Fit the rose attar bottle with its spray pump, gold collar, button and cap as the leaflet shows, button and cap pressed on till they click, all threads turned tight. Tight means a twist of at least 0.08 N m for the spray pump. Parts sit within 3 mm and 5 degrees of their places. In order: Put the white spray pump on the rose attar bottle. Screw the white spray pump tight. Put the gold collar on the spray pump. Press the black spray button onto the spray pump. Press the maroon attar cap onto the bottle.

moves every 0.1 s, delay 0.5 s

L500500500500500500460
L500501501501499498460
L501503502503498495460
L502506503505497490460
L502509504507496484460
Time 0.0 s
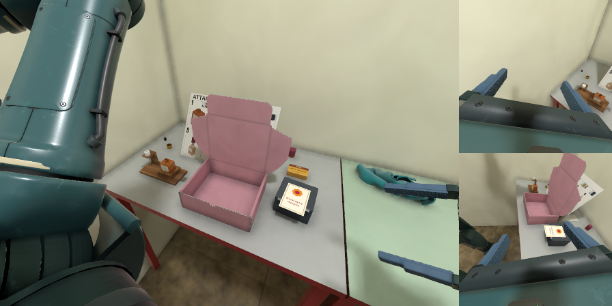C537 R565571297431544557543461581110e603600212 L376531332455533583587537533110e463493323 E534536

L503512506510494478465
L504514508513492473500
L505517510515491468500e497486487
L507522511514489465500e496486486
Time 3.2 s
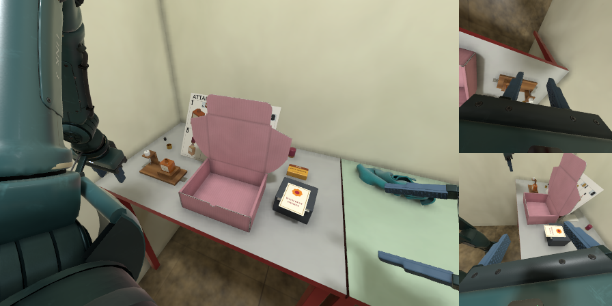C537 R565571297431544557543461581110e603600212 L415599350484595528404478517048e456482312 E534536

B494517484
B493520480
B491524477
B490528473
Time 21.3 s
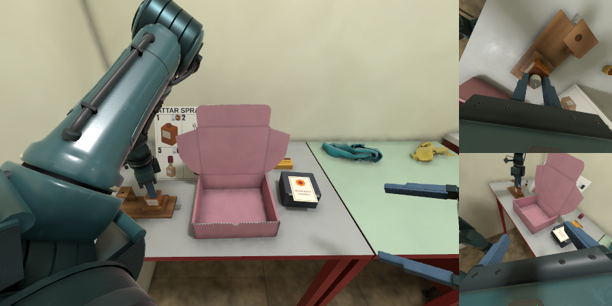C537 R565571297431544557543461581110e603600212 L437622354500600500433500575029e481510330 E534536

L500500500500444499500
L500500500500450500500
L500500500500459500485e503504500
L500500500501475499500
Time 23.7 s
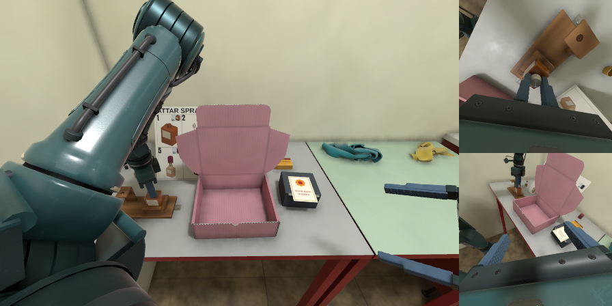C537 R565571297431544557543461581110e603600212 L437622354501600499469501595021e476507330 E534536

L498502500500557501500
L498502500500556501500
L498502500500556501500
L498502500500556501500
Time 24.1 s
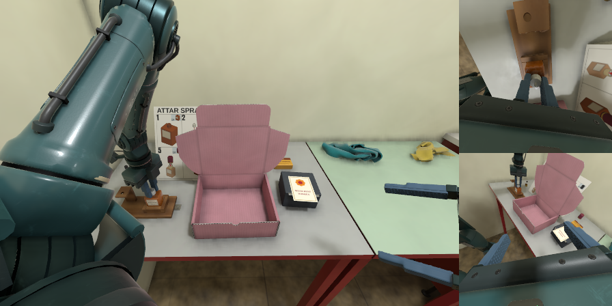C537 R565571297431544557543461581110e603600212 L437622354501600500552500585021e466501329 E534536

L498502500500555500500
L498502500500544500500
L499502500500529500500
L499502500500520500500
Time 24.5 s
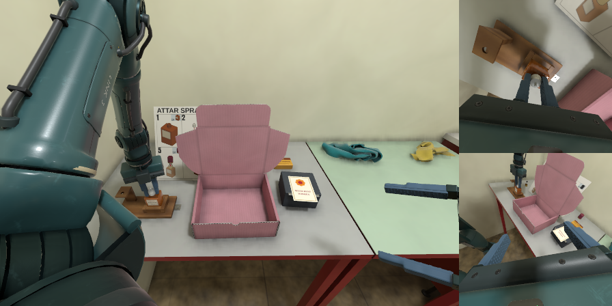C537 R565571297431544557543461581110e602600212 L437622354500600499599500515021e456498328 E534536

L499502499500518500500
L499502499500518500500
L499502499500519500500
L499502499500531500500
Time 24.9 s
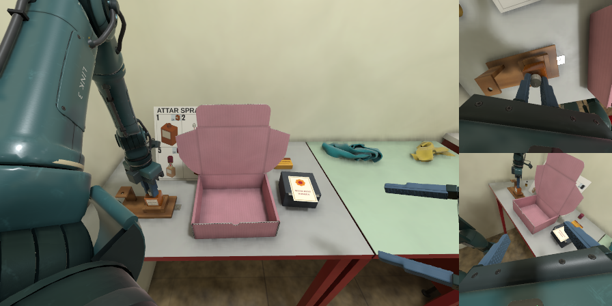C537 R565571297431544557543461581110e603600212 L437622354500600500584500445021e449497327 E534536

L499502499500546500500
L499502499500548500500
L499502499500540500500
L499502499500525500500
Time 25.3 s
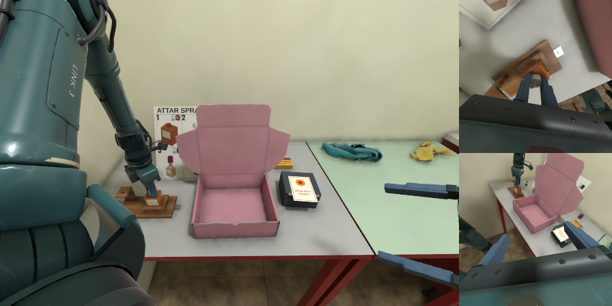C537 R565571297431544557543461581110e603600212 L437622354500600500565500424021e446497326 E534536

hold
L499502499499501500500
hold
hold
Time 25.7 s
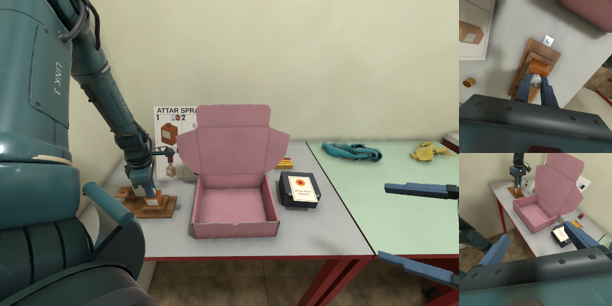C537 R565571297431544557543461581110e603600212 L437622354500600501506501400021e439497325 E534536

L500500500500500500500
hold
hold
hold
